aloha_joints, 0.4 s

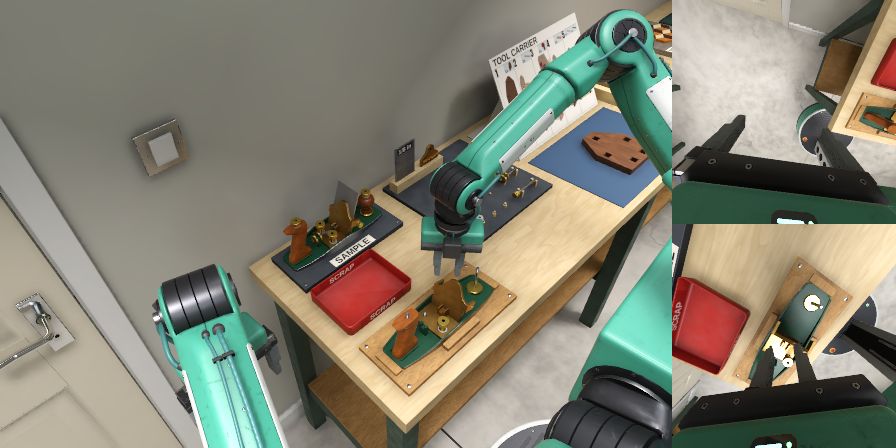R joints 132 7 -115 106 -52 65 133, 448 59 135, 0 1 -100, -79 -61 -1, 28. L joints 161 73 -139 98 110 -108 20, 463 528 260, 0 0 -100, 0 -100 0, 110. Torso joints 509. Base. Camera 90 627 894, 56 -46 -69, -69 -72 -9
[2.814, 1.273, -2.418, 1.714, 1.921, -1.891, 0.354, 1.00, 2.296, 0.121, -2.008, 1.849, -0.903, 1.131, 2.324, 0.26, 0.509, 0.000, 0.000, 0.000]

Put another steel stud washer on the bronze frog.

[2.816, 1.275, -2.418, 1.714, 1.920, -1.893, 0.353, 1.00, 2.242, 0.304, -2.072, 1.841, -0.989, 1.195, 2.050, 0.26, 0.509, 0.000, 0.000, 0.000]
